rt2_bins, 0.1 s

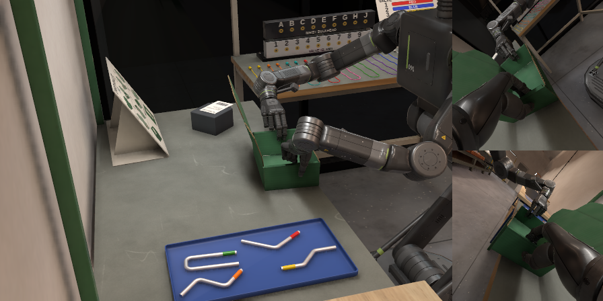R 484 -130 904, 4 42 -90, 9 90 43, 13, tips 15 39 122, 24 67 125, 6 67 125, -10 43 57, -22 42 52. L 501 116 907, 1 -15 -99, 9 98 -14, 3, tips 15 -35 123, 24 -52 126, 5 -53 124, -10 -43 56, -22 -41 51. Base. Camera 959 1402 1646, -17 -88 -44, -98 21 -6

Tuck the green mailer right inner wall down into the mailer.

0 127 127 128 128 128 128 254 128 128 128 128 128 128 128 128 128 128 128 128 128 128 128 128 128 128 128 128 128 255 128 128 128 128 128 128 128 128 128 128 128 128 128 128 128 128 128 128
